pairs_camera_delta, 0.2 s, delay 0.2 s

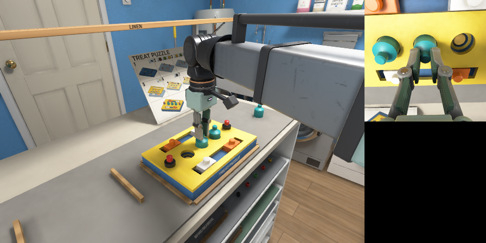R 57 32 575, 5 88 46, -71 36 -61, 14. Camera 387, -4 -89 -46

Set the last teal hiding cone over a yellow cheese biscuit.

position x=+2 y=-7 z=-2 grip=+10
